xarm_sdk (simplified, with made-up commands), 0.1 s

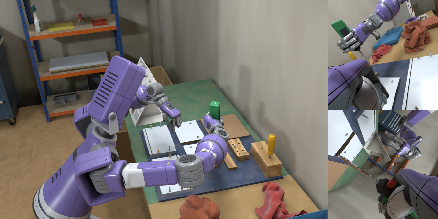R 625 120 1105, 75 66 -5, -66 75 -1, 0, tips 16 45 119, 22 57 121, 4 48 121, -12 54 120. L 423 238 1003, 3 -18 -98, -61 78 -16, 0, tips 21 -44 80, 17 -48 125, 6 -44 74, -10 -40 66. Base. Camera 123 -1292 1999, 15 86 -49, 98 -20 -6
right.set_servo_cartesian([625.1, 120.4, 1105.0, -164.1, 87.1, -122.9])
right.set_gripper_position(0)
right.move_thumb(15.9, 44.5, 119.3)
right.move_index(22.1, 57.3, 120.7)
right.move_middle(4.0, 48.4, 121.3)
right.move_ring(-12.0, 54.4, 119.7)
left.set_servo_cartesian([422.8, 238.0, 1002.6, -170.7, -5.0, -143.0])
left.set_gripper_position(0)
left.move_thumb(21.4, -44.3, 80.4)
left.move_index(17.1, -48.0, 124.6)
left.move_middle(5.9, -43.8, 74.2)
left.move_ring(-9.8, -40.0, 65.7)
base.move(0.0, 0.0, 0.0)

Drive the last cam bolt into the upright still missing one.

right.set_servo_cartesian([676.2, 140.0, 1104.0, -164.1, 87.1, -131.4])
right.move_thumb(20.2, 79.5, 96.3)
right.move_index(20.4, 41.9, 115.2)
right.move_middle(4.9, 40.8, 117.6)
right.move_ring(-11.6, 52.1, 119.2)
left.set_servo_cartesian([421.9, 237.6, 1002.6, -170.7, -4.9, -143.1])
left.move_thumb(21.4, -43.7, 80.6)
left.move_index(17.0, -48.0, 124.8)
left.move_middle(5.7, -43.6, 74.2)
left.move_ring(-9.9, -40.0, 65.7)
base.move(0.0, 0.2, 0.0)
